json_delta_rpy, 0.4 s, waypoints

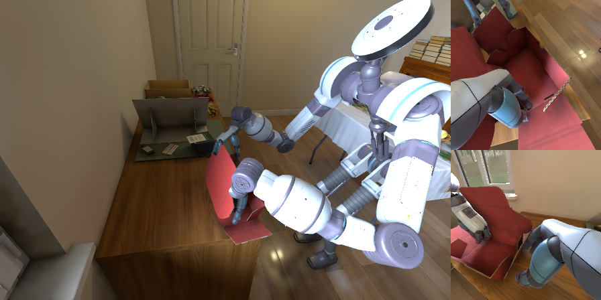R 696 -65 103, -4 58 -81, 98 19 9, 56, tips 21 20 153, 30 97 154, 6 96 154. L 741 222 38, 10 34 -94, -14 93 33, 0, tips 18 -48 152, 33 -66 154, 6 -69 153. Base. Camera 926 737 726, -21 -80 -56, -97 23 4

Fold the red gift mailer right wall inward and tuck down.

{"right": {"position": {"x": -1.0, "y": -24.1, "z": 20.4}, "rotation": {"roll": -2.8, "pitch": 0.0, "yaw": -1.0}, "grip": 0.45, "thumb": {"thumb_x": 0.0, "thumb_y": 2.0, "thumb_z": 0.0}, "index": {"index_x": 1.2, "index_y": -1.5, "index_z": 0.0}, "middle": {"middle_x": 0.0, "middle_y": -1.0, "middle_z": 0.0}}, "left": {"position": {"x": -4.5, "y": 1.3, "z": -16.6}, "rotation": {"roll": 4.5, "pitch": 5.8, "yaw": -0.5}, "thumb": {"thumb_x": 6.6, "thumb_y": -26.9, "thumb_z": -11.0}, "index": {"index_x": -4.2, "index_y": 18.8, "index_z": -8.7}, "middle": {"middle_x": 0.3, "middle_y": 6.4, "middle_z": -2.6}}, "base": {"forward": -0.2, "left": 0.0, "turn_left": 0.0}}
